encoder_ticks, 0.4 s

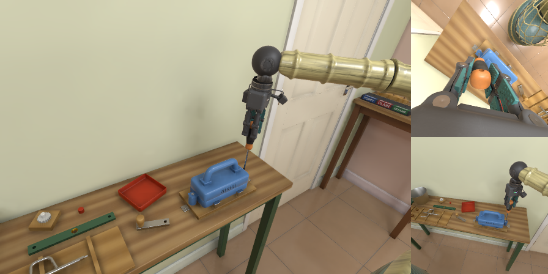R joints 128 66 61 113 -74 -90 -162, 646 -384 1105, 0 1 -100, -41 91 1, 33. Torso joints 644. Base. Camera 191 196 1514, 65 -54 -53, -60 -80 7
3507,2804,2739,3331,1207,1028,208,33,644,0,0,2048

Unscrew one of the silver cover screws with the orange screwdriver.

3516,2803,2735,3329,1211,1026,482,0,643,0,0,2048
